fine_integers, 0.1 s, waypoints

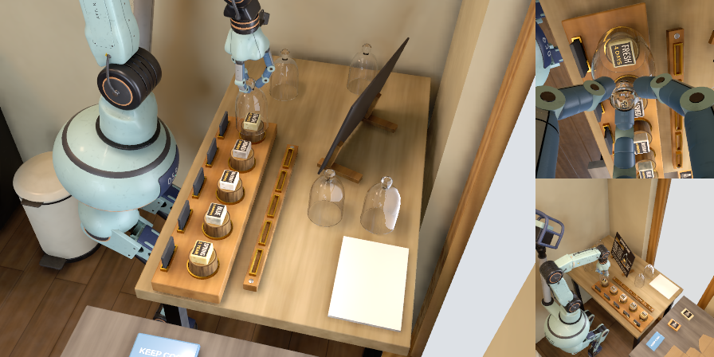R 270 -17 198, 4 5 -100, 76 -65 0, 18, tips 0 -18 146, 15 8 146, -14 8 146. Base. Camera 555 -1059 1013, -16 67 -72, 97 23 0
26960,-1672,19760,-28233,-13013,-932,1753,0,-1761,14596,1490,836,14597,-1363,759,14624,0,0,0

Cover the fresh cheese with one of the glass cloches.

26994,-1662,17747,-28146,-13028,-981,285,0,-141,13782,-452,-467,13383,602,-389,13364,-47,46,-1
